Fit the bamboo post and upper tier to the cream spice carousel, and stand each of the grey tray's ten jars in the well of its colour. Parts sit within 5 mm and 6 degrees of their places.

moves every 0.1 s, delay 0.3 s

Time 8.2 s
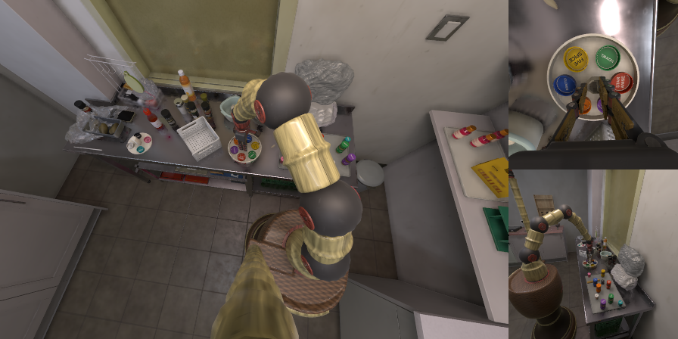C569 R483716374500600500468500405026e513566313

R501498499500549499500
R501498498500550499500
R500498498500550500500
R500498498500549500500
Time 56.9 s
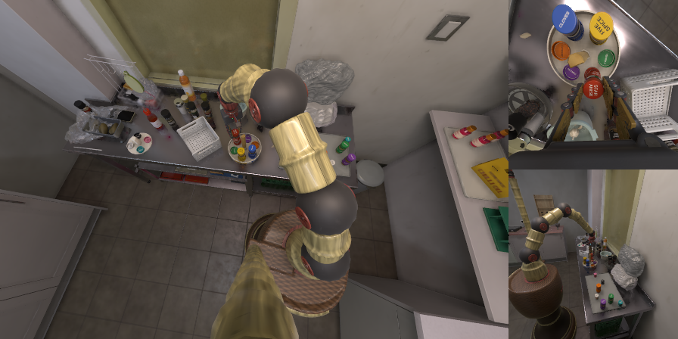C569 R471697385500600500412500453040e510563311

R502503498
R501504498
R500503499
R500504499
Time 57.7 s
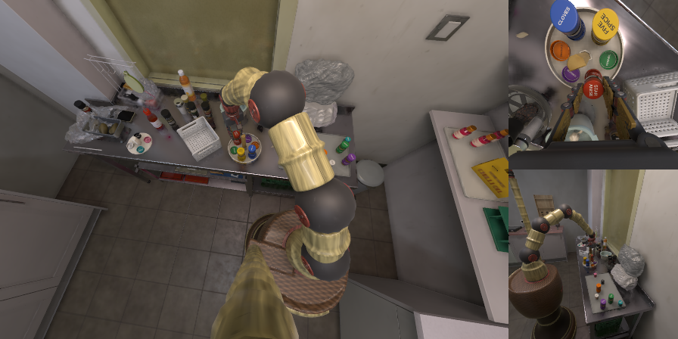C569 R472702385500600500412500453040e510565313

hold
R501499499500501500515
hold
R501499499500500500500
hold
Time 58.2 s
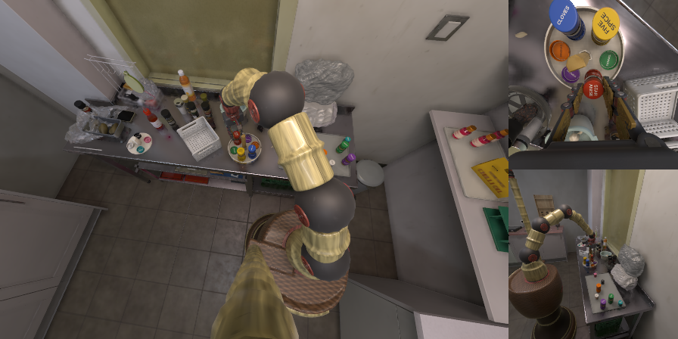C569 R472703385500600500412500453040e510565313

hold
hold
R500495498
R500489498
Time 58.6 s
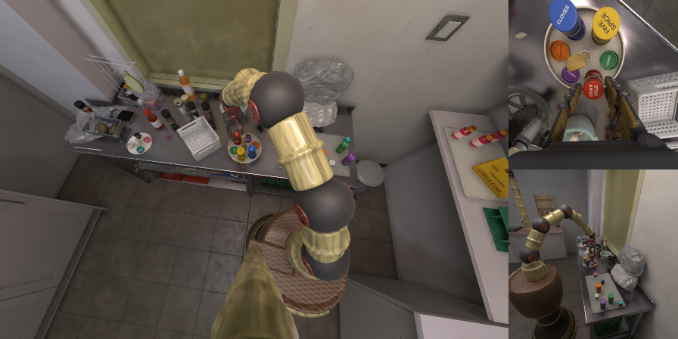C569 R472703385500600500412500453054e510566313

R501479499
R503467499
R510459497500501500500
R521454494500502500500
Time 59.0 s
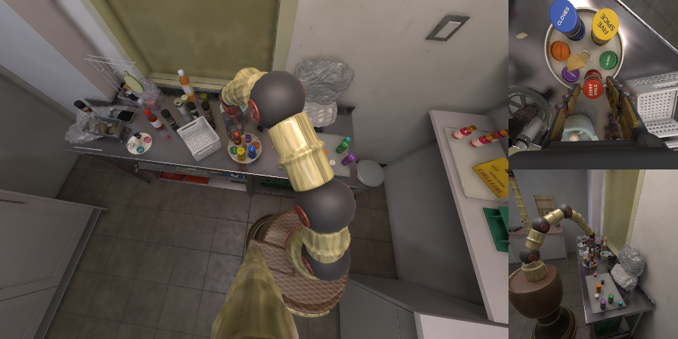C569 R472701385500600500412500453056e510564312

R534459491500504500500
R544468490500506500500
R550479488499509500500
R553487488499512500500
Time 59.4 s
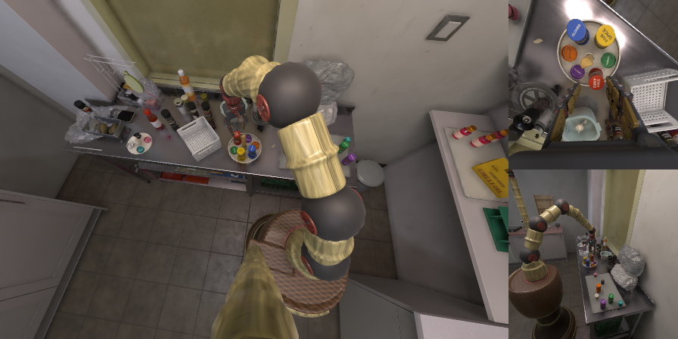C569 R477686384500600501411500454056e516555306

R554494487499514499500
R555499486499514499500
R555502487500514499500
R555504487500515499500
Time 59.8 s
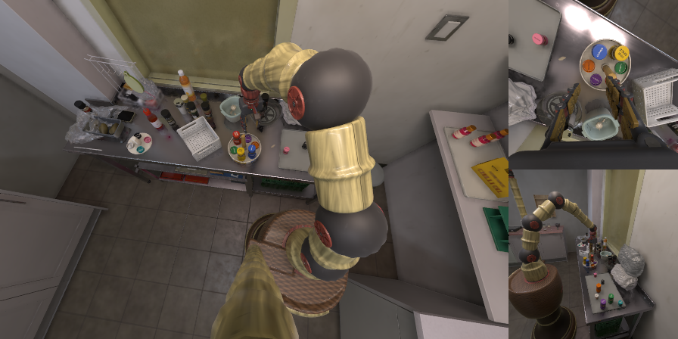C569 R496676380499600501406499466056e527546299

R555506487500515499500
R555508487500514499500
R554509487500514499500
R554509486499515499500
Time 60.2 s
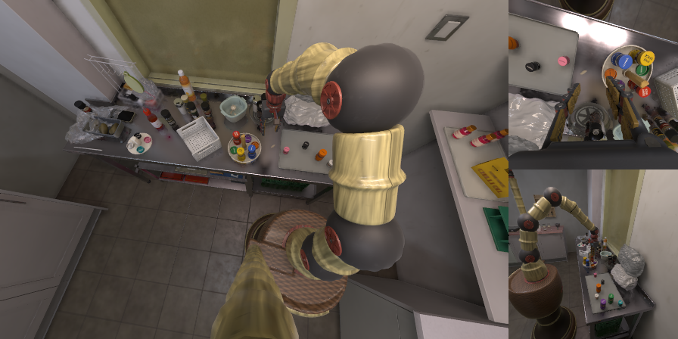C569 R519677375499600500401499487056e537542294

R554510487499515499500
R554510487500514499500
R553510487500513499500
R553511487500512499500
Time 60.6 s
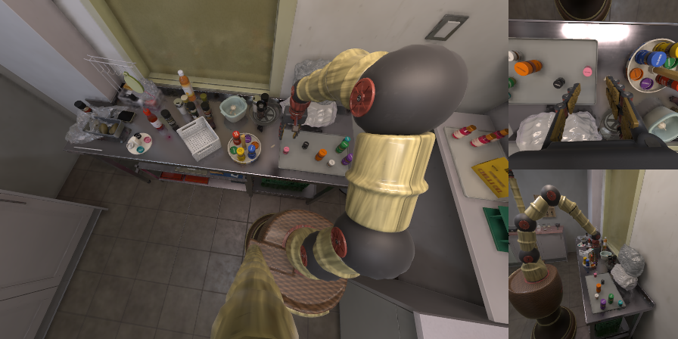C569 R542682370499600500400499509056e546541293

R553512487500510499500
R554513487500507499500e525506509
R550514488500504499500e525507510
R544514490
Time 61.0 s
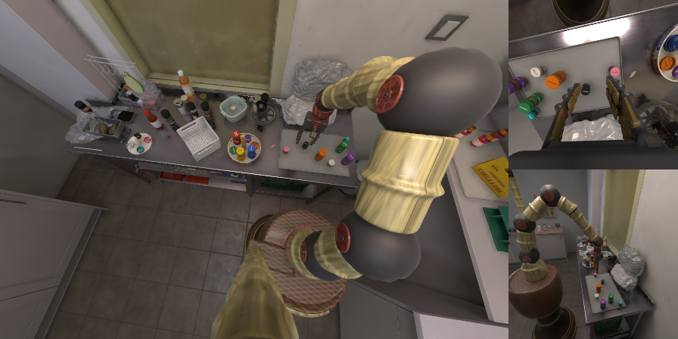C569 R565687365499600500404499528056e556542293

R532513491
R520510495
R509507497
R503502499500500499500
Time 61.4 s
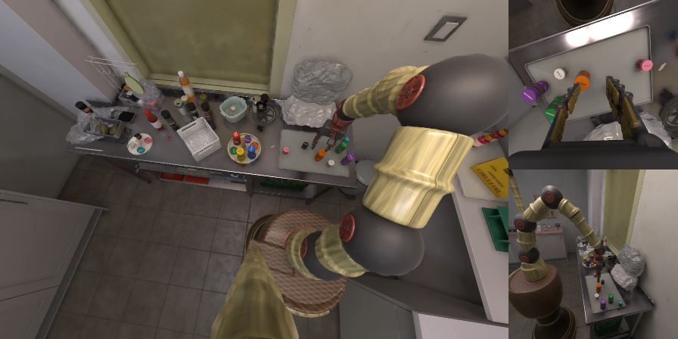C569 R586694360499600500407499535056e566545295

hold
hold
hold
hold
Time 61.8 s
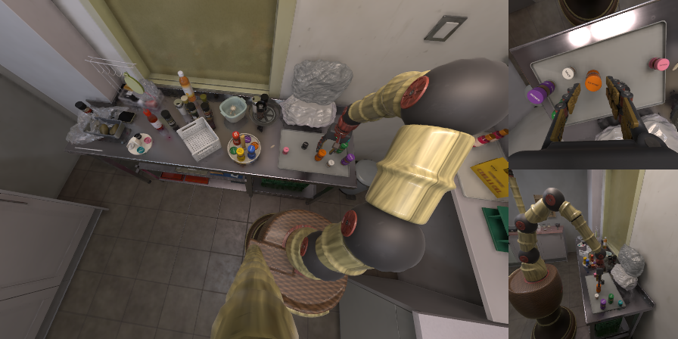C569 R591698359499600499406500535056e569547296

R501503500
R501509500
R501517500
R500521500
R500518498
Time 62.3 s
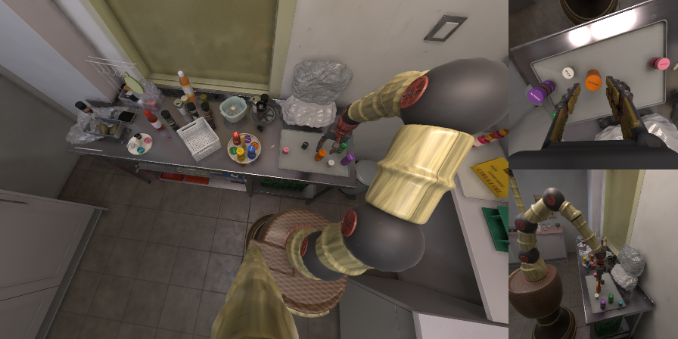C569 R591698360500600500406500535055e569548297

R500511498
R500504498
R500500499
hold
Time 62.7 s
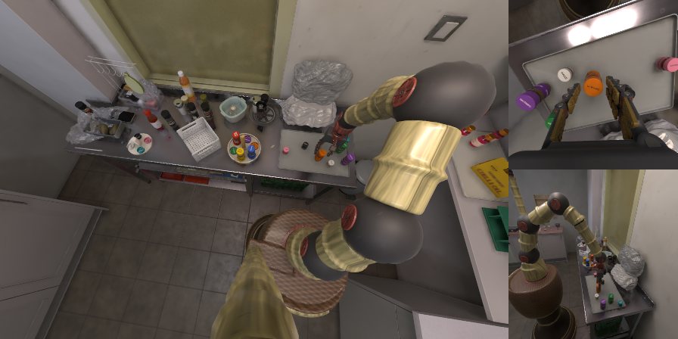C569 R591706360500600499406500535056e571552301

hold
hold
R501498499500500500479
hold
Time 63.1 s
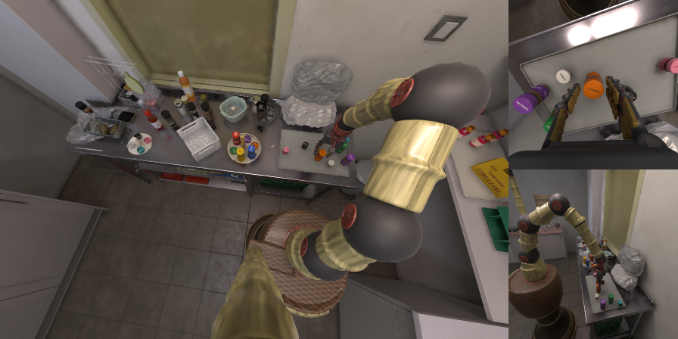C569 R591708360500600500406500535056e571553302

R500498499
hold
hold
hold
hold
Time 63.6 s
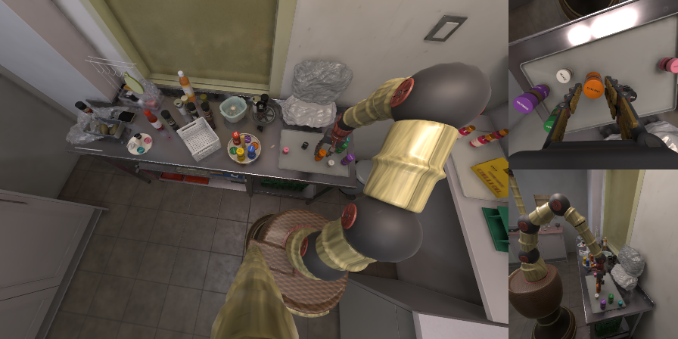C569 R592708360500600499406500535046e571553302

hold
R500496499
R500490499
R494482500
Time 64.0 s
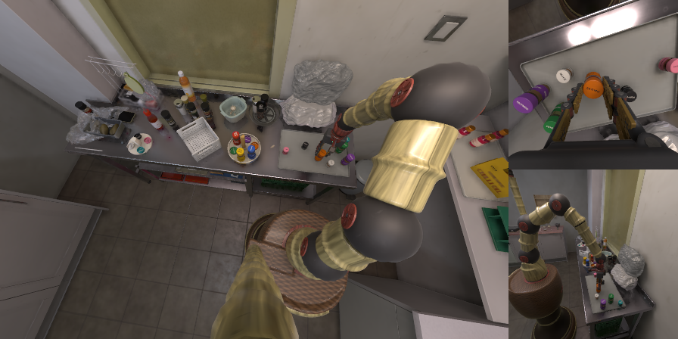C569 R591708360500600499406500535040e571553302

R485474502
R472471504500501500500
R460474508500502500500
R452480509500503500500
